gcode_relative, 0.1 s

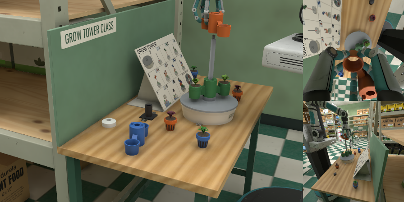R 454 121 399, 1 -1 -100, -84 54 -1, 44, tips 0 -30 146, 28 -9 145, 17 24 146, -18 25 146, -30 -10 145. Base. Camera -341 1500 655, 58 -73 -37, -78 -62 2

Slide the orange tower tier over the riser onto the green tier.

G91 G1 X0.1 Y2.4 Z0.1 A-0.1 B0.1 C0.3 S29.3
